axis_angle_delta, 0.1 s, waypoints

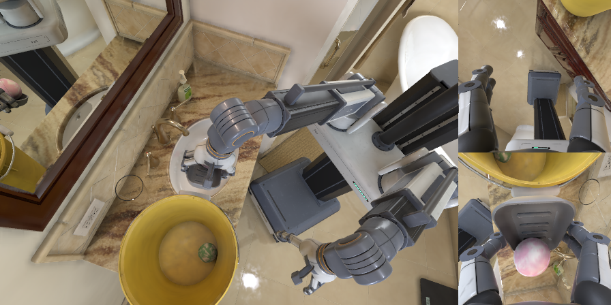R 673 -136 1190, 20 -8 -98, 78 -59 21, 76, tips 0 -47 145, 12 44 146, -12 47 147. L 548 174 1109, 13 0 -99, 0 -100 0, 126, tips 0 75 145, 12 -74 147, -12 -74 147. Camera 746 45 1736, -26 -34 -90, -89 45 9

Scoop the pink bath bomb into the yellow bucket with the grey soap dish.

right position: 4.7 5.6 4.5; rotation: -0.24 -0.77 0.59 3.1; gripper: 6.0; thumb: 0.0 2.6 -0.2; index: 0.0 -2.4 -0.3; middle: 0.0 -2.5 -0.3
left position: 0.0 0.0 0.0
